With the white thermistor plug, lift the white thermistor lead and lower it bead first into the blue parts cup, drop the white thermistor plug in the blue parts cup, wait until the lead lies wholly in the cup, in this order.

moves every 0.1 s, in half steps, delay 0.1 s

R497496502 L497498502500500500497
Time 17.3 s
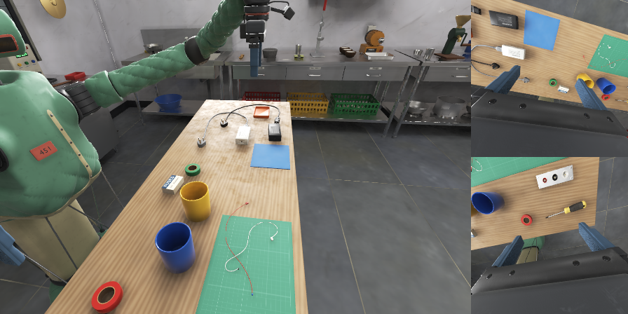C534 R431558273500600500483500402110e307505244 L516540426500600500483500402110e457539524

L498506494500498500500e504496488
L500516478500492500490e500486486
L500532458500486500500e497470478
L500548441500480500492e496454466
L502556430499476498500e504466453
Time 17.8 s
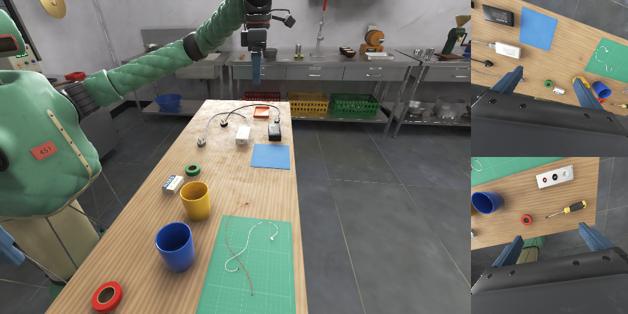C534 R431558273500600500483500402110e307505244 L516544421500600500488500401100e456535522

L503560427499474498492e516494442
L502566423498474501500e525518434
L503564424498474501492e526526433
L502564423499474498500e525528431
R498496504 L501564421499474498493e524528427
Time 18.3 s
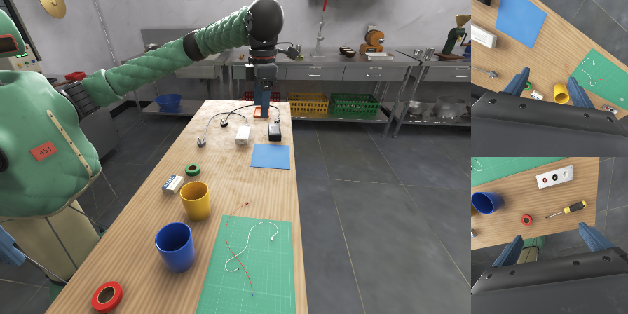C534 R431558273500600500483500401110e308505244 L518563399499600500514501401076e459532510

L501564421499474498500e522530426
L502562426499474498492e521530425
L502566423500472500500e519534419
L502564423499474498492e518534417
L501564421499474498500e515536416
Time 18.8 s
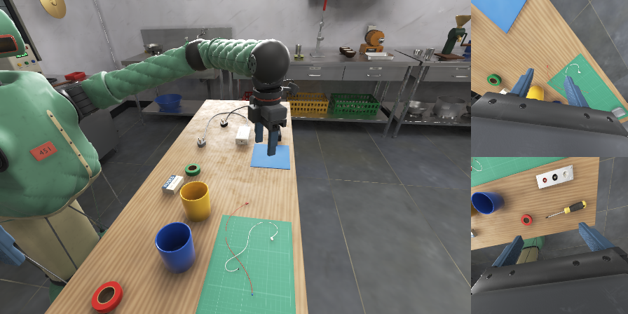C534 R431558273500600500483500402110e307505244 L519579379500600501536501407061e463538493

L501564421499474498493e512536413
L503562424499474498500e510538413
R497496502 L502566423500474500492e506544408
L503568427498474501500e503542410
L502572433499474498493
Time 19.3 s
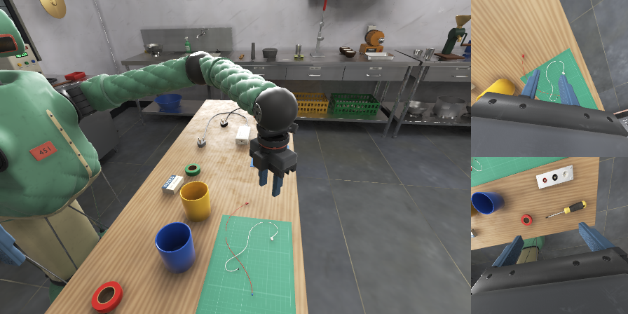C534 R431558273500600500483500402110e308505244 L520599356499600501559501419038e466546473

L502574440499474498500
L501574446499474498497
L500562461499480498500
L498548472499486498500
L500524490499492498500
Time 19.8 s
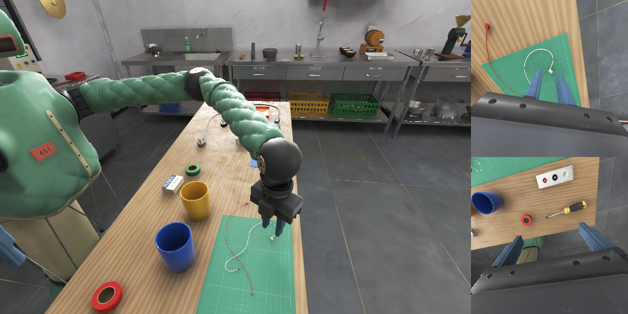C534 R431558273500600500483500402110e308505244 L521618341500600500575501434028e466556457

hold
hold
hold
hold
L498498501
hold
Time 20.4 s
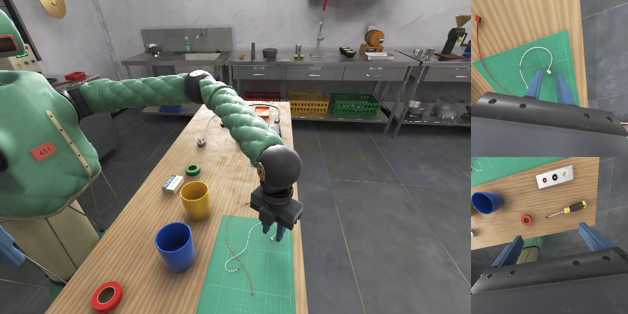C534 R431558273500600500483500402110e307505244 L521621340500600500577500436028e466558456

L495494503
hold
hold
hold
L500498503
L500502503500508500500e498510480
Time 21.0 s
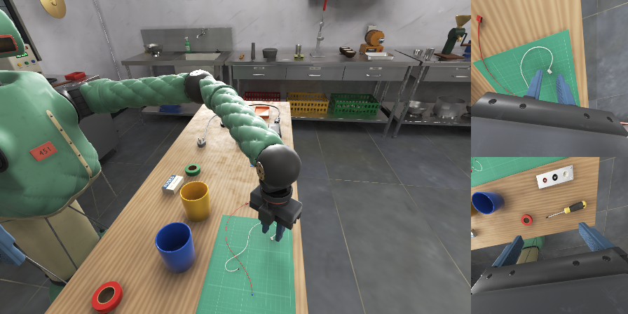C534 R431558273500600500483500402110e308505244 L520620340500600500577500436028e466558456

L501504504500514500500e497510482
L499504506500516500500
L499504506500516500500
L499504506500516500500
L499504506500516500500
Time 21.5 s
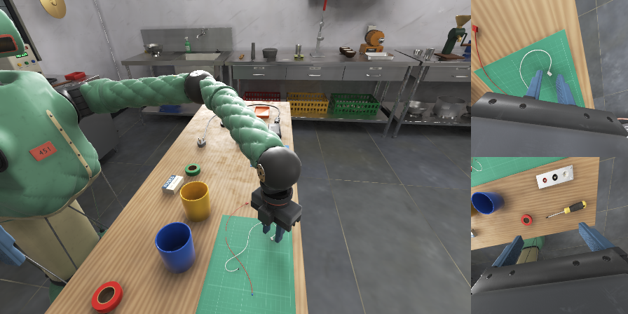C534 R431558273500600500483500402110e308505244 L521622341500600500570500429028e466559456

L499506506500516500500
L501506504500516500500
L501506504
L498504504
L497504502
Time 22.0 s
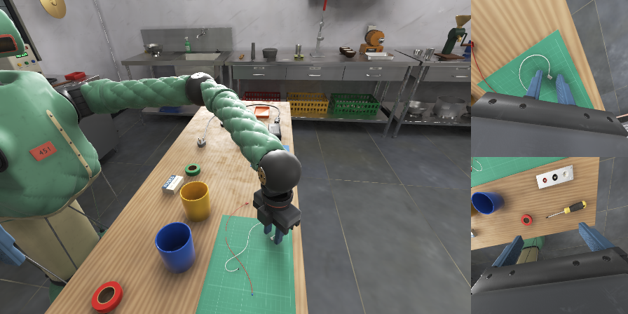C534 R431558273500600500483500402110e308505244 L521624342500600500559500419028e467561456

L498506501
L498506501
L498506504
L498496504
hold
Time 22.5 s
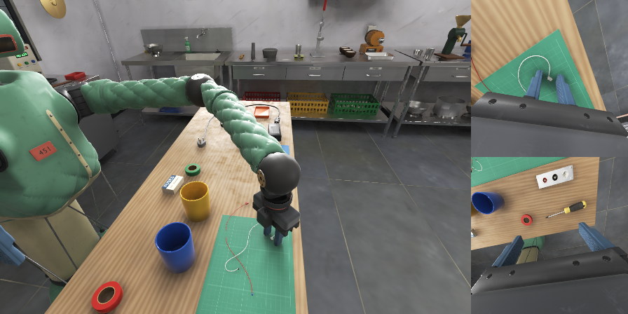C534 R431558273500600500483500402110e308505244 L521626342500600500559500419028e467562457

hold
hold
L498496501
hold
L498498501
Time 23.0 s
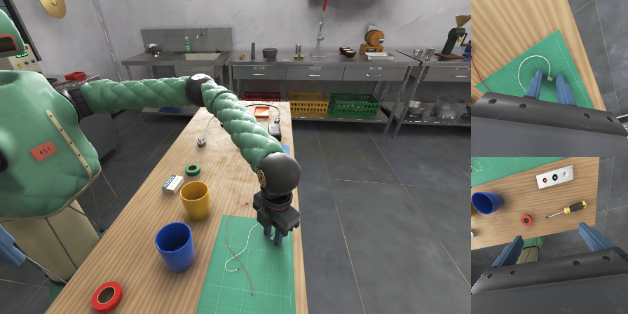C534 R431558273500600500483500402110e308505244 L521626342500600500559500419028e467562457

L498500504
L498502504500500500472
hold
hold
hold
L498502501500500500500
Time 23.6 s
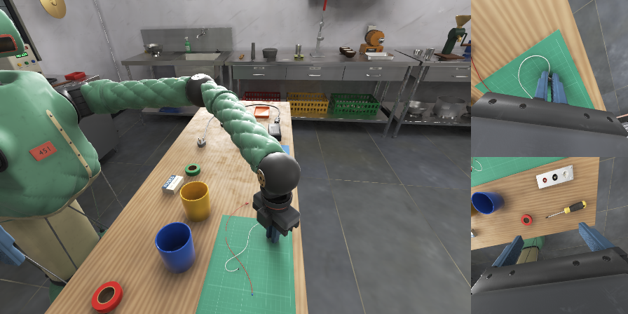C534 R431558273500600500483500402110e308505244 L521626342500600500559500419009e467562457

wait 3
L498482501
L496460501
L486432498
L478418496e493468483
L468402493e490456482
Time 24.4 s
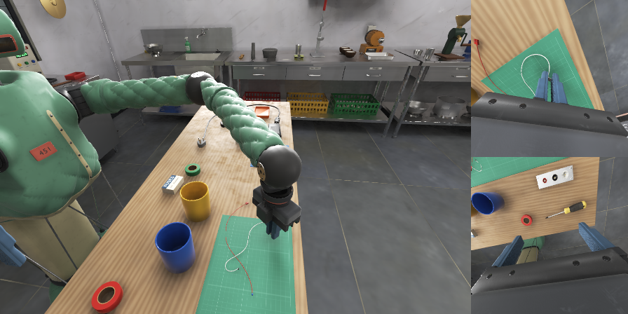C534 R432558273500600500483500402110e308505244 L520619341500600500559500419008e466559457

L461398490e487452482
L459396490
L460400489
L460398489
L459398490e483454475
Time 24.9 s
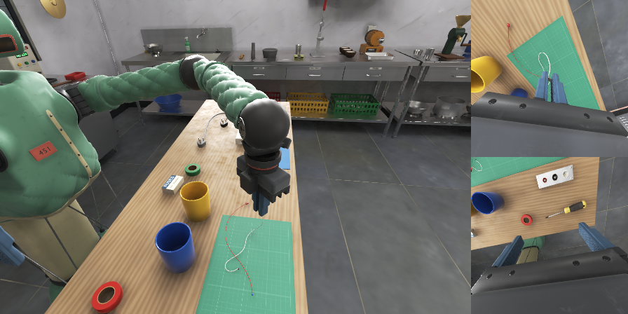C534 R431558273500600500483500402110e308505244 L511593338500600500559500419008e464544456

L457394491e480450475
L458394493e481454472
L460398491e479460471
L460394491e477458467
L461396493e476458466
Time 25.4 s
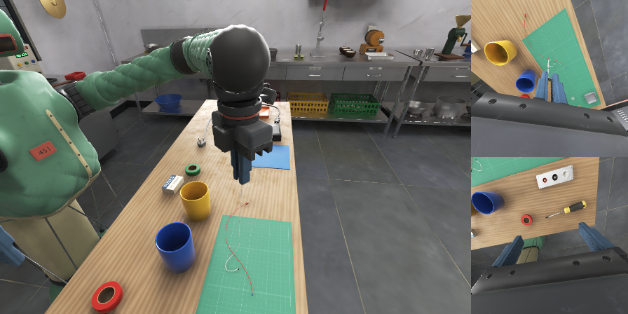C534 R431557273500600500483500402110e308505244 L501566335500600500559500419008e459530454

L461396493e475458464
L462394495e473458465
L463400496e472462466
L464404498e472462466
L462414498e473468465
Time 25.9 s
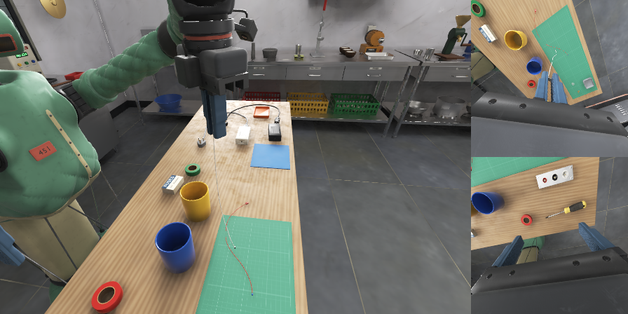C534 R431558273500600500483500402110e308504244 L491539333500600500559500419008e452516450

L462438498e479478473
L466464500e485488479
L468480500e484482484
L467484499e482474488
L466488497e486482488
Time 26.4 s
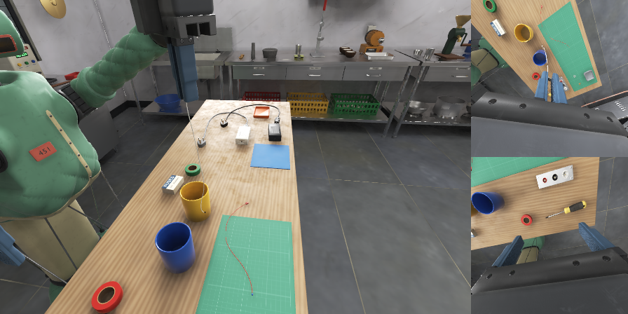C534 R431558273500600500483500402110e308505245 L482526331500600500559500419008e447507448

L464492498e494496487
L467496499e497504485
L467494499
L466496500
L464494498
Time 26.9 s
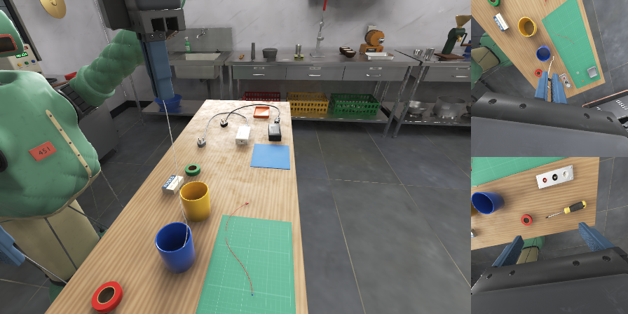C534 R431558273500600500483500402110e308504244 L474524330500600500559500419008e445503449

L464494498
L464496498
L466496500
L470496499
L481496501
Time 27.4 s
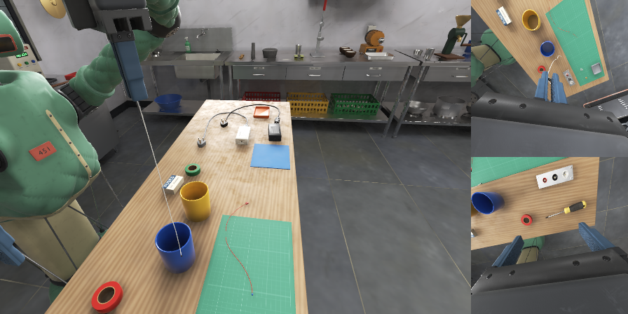C534 R431558273500600500483500402110e308504244 L465524329500600500559500419008e444502450

hold
hold
hold
hold
hold
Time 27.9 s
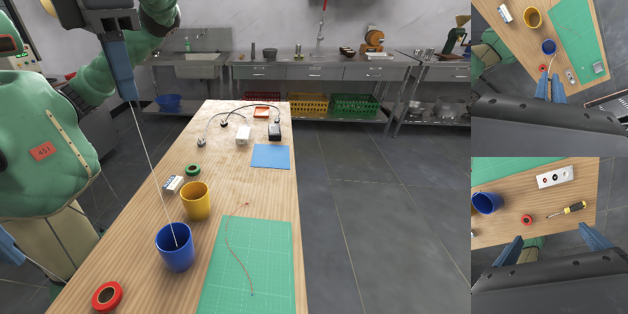C534 R431558273500600500483500402110e308504244 L463524328500600500559500419008e444502450

hold
L496496505
hold
L498496504
hold
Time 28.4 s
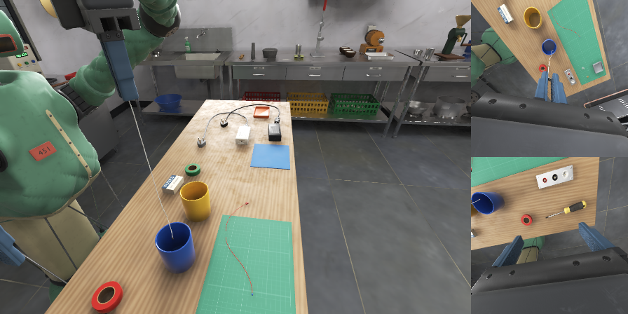C534 R431558273500600500483500402110e308504244 L462523329500600500559500419008e444501450

hold
hold
hold
hold
hold
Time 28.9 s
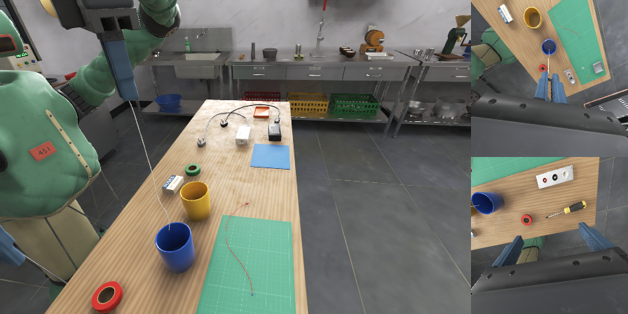C534 R431558273500600500483500402110e308504244 L463523329500600500559500419008e444501450

hold
hold
hold
hold
hold
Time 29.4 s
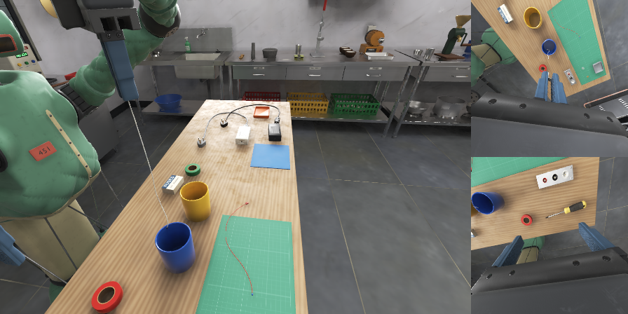C534 R431558273500600500483500402110e308504244 L463523329500600500559500419008e444501450

hold
hold
hold
hold
hold
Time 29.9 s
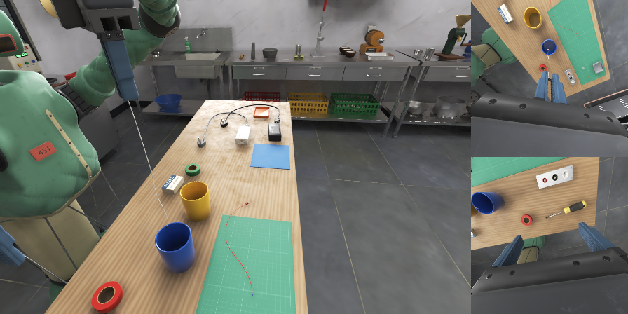C534 R431558273500600500483500402110e308504244 L463523329500600500559500419008e444501450

hold
hold
hold
hold
hold
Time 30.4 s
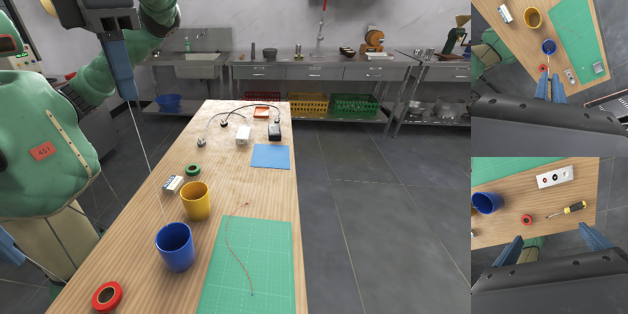C534 R431558273500600500483500402110e308504244 L463523329500600500559500419008e444501450

hold
hold
hold
hold
hold
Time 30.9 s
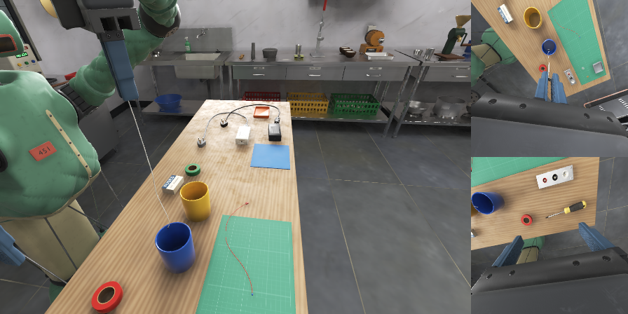C534 R431558273500600500483500402110e308504244 L463523329500600500559500419008e444501450

hold
hold
hold
hold
hold
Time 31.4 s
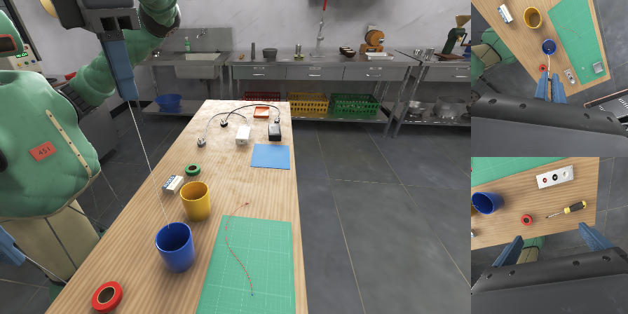C534 R431558273500600500483500402110e308504244 L463523329500600500559500419008e444501450

hold
hold
hold
hold
hold
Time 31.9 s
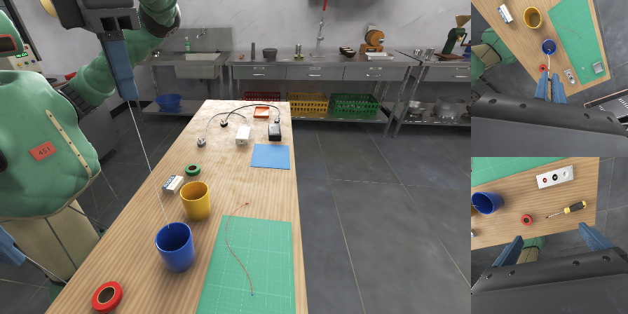C534 R431558273500600500483500402110e308504244 L463523329500600500559500419008e444501450

hold
hold
L497512502e502510489
L497530502e509516491
L498548504e517528496
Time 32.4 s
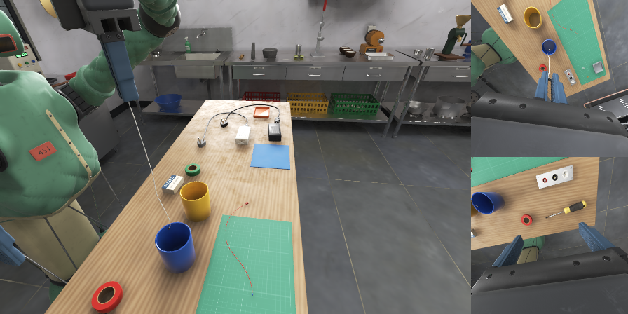C534 R431558273500600500483500402110e308504244 L462525328500600500559500419008e444501450

L501564504e522536497
L499578506e524542500
L498588504e527548501
L498592504e527550501
L498598504e528552498
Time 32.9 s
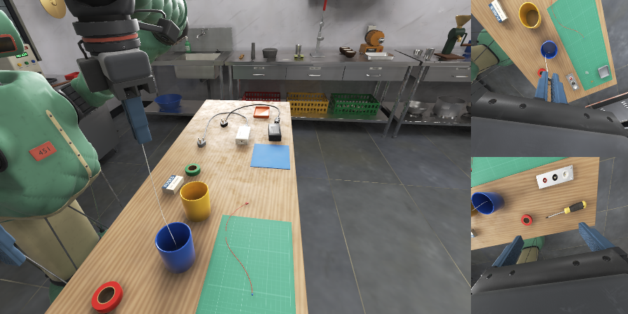C534 R431558273500600500483500402110e308504244 L463541329500600500559500419008e449509454

L498598504e527552496
L498600504e525554494
L499598506e523554494
L501594504e521554492
L500596503e521556492
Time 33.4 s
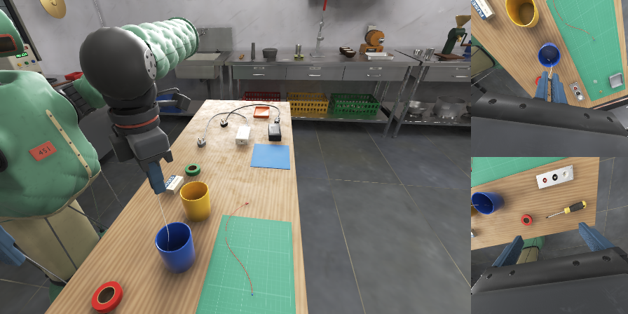C534 R431558273500600500483500402110e308505244 L463570329500600500559500419008e456520456

L498594504e520556491
L498596504e518554490
L498590504e516554489
L498578504e514548488
L498564504e511542488
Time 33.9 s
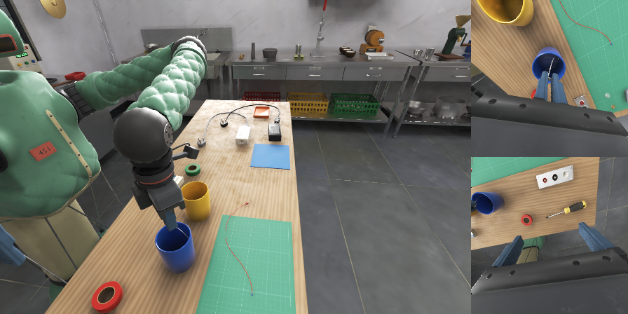C534 R431558273500600500483500402110e308505244 L463594329500600500559500419008e460533456

L500546503e508536487
L500532503e505528487
L498516501
L497504502
hold
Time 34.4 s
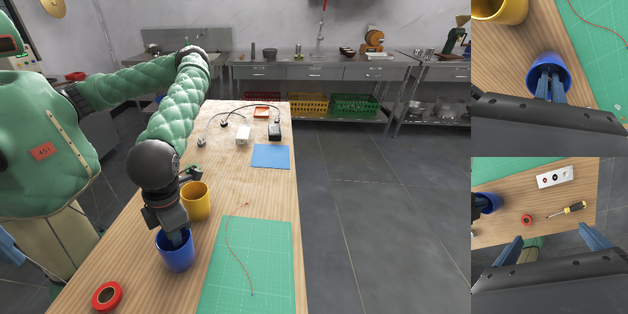C534 R431558273500600500483500402110e308505244 L463609330500600500559500419008e462538456

hold
L500496503500500500514
hold
hold
hold
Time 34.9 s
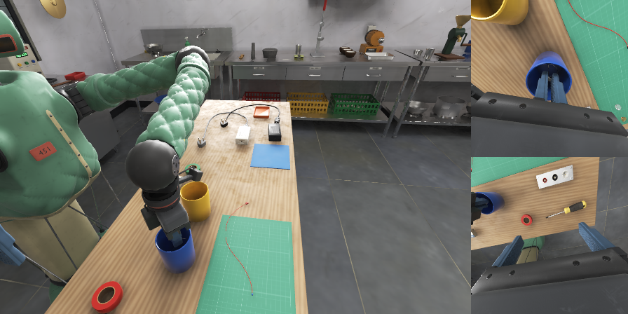C534 R431558273500600500483500402110e308505244 L463609330500600500559500419008e462539456

L497492502
L497476502
L500452503500500500515
L500424503
L498402501500500500530e486462490
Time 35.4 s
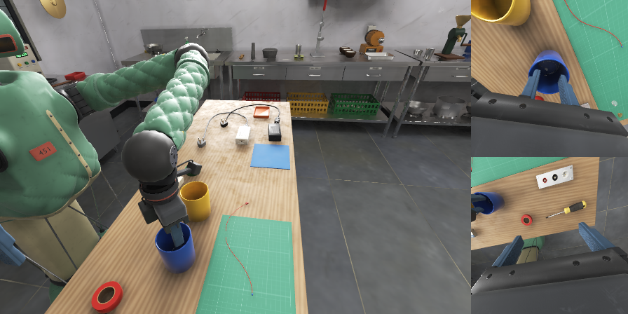C534 R431558273500600500483500402110e308505244 L463603330500600500559500419037e462537456

L498394501e483456490
L497396502500500500522e483460490
L498418504e488474489
L500444503e492486489
L500474503
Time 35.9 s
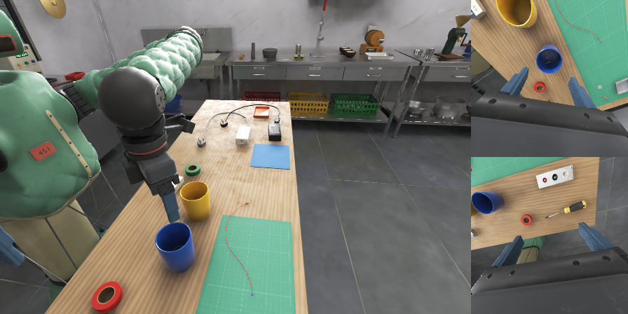C534 R431558273500600500483500402110e308505244 L463579330500600500559500419080e458525457

L498488501
hold
hold
hold
hold
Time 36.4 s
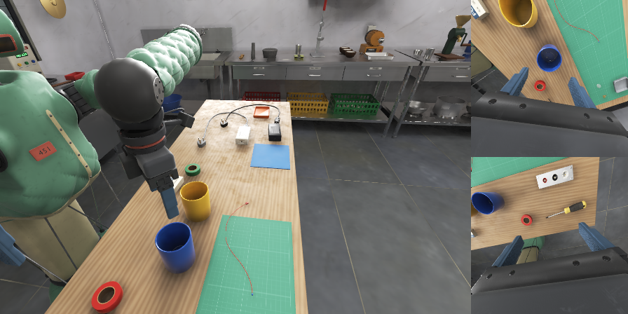C534 R431558273500600500483500402110e308504244 L463577330500600500559501419080e457523456

hold
hold
hold
hold
hold
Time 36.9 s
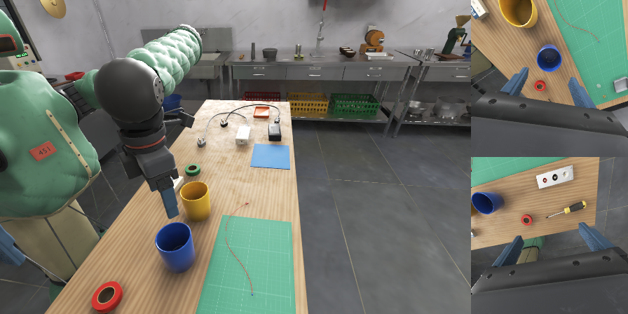C534 R431558273500600500483500402110e308504244 L463577330500600500559500419080e457523456

hold
hold
hold
hold
hold
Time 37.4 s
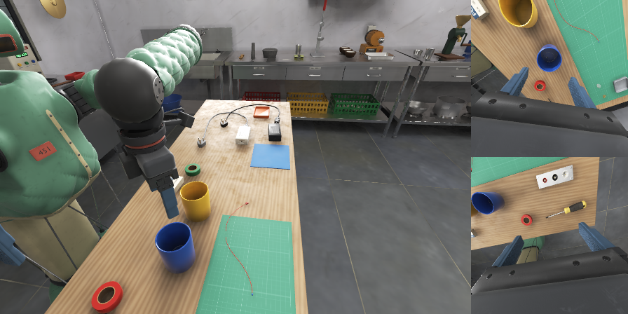C534 R431558273500600500483500402110e308504244 L463577330500600500559500419080e457523456

done
